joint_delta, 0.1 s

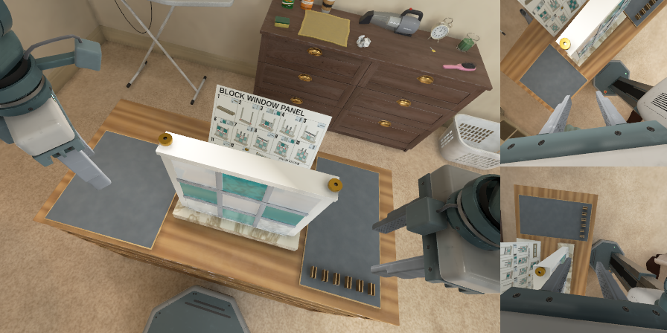R joints 154 54 -119 123 -48 93 152, 395 -286 493, 0 0 -100, -100 1 0, 60. L joints 125 48 -80 125 -49 104 -132, 383 220 493, 0 -1 -100, -59 -81 0, 60. Torso joints 795. Base. Camera 257 -59 878, 49 5 -87, 27 -96 10

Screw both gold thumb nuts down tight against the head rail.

done
